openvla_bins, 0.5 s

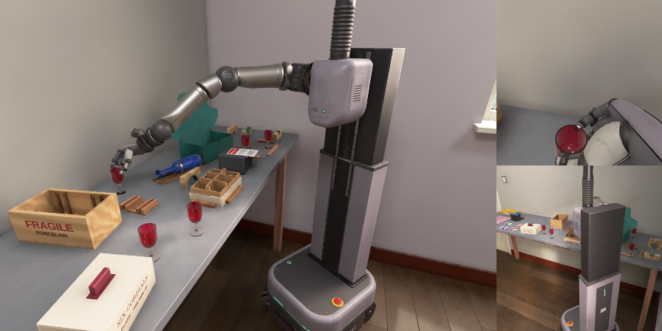R -442 16 946, -37 90 -22, -82 -21 53, 22, tips 12 15 104, 13 61 105, 5 37 58, -8 34 52. Base. Camera 468, 0 -92 -39

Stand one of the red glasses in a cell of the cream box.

160 72 99 129 141 132 22 128 128 128 128 128 128 128 128 125 128 128 126 128 128 128
